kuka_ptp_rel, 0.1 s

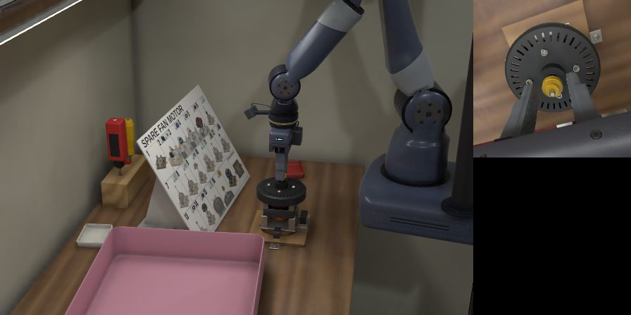R joints -20 26 115 0 38 12, 360 112 160, 0 0 -100, 13 -99 0, 34. Torso joints 572. Base. Camera -75 1651 912, 31 -86 -41, -94 -34 0

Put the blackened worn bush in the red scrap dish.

PTP_REL {A1 0.00, A2 -1.21, A3 -0.19, A4 -0.01, A5 1.39, A6 0.01}
